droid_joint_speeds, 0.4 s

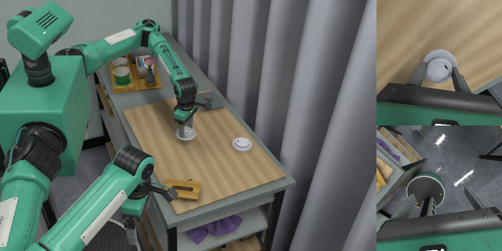R joints 121 85 -101 136 -73 102 -114, 356 -373 259, -1 0 -100, -23 -97 0, 110. L joints 89 50 -101 118 83 -79 37, 499 215 78, 1 0 -100, -52 -85 0, 56. Torso joints 623. Base. Camera 450 -998 1080, 4 78 -63, 100 -4 1

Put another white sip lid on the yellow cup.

[-0.01, 0.00, -0.01, 0.00, -0.02, -0.01, 0.00, 0.00, 0.06, 0.67, -0.03, 0.35, -0.02, -0.03, -0.32, 0.50, 0.007, 0.000, 0.000, 0.000]
